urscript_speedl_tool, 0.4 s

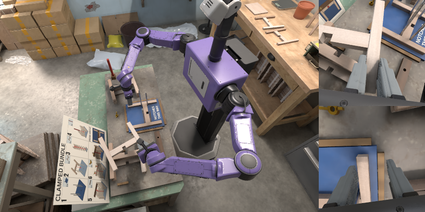R -224 964 695, -3 100 -6, -34 5 94, 50. L -105 865 338, -40 68 62, 84 1 54, 21. Base. Camera 1042, -2 83 56, 100 2 0

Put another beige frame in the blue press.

speedl(in_tool([0.004, 0.118, -0.050, 0.38, 0.31, -0.91]), a=5) # right
rq_move(120) # right
speedl(in_tool([0.184, 0.137, 0.067, 0.62, 0.00, -0.57]), a=5) # left
rq_move(255) # left
set_base([0.000, 0.000, 0.000])
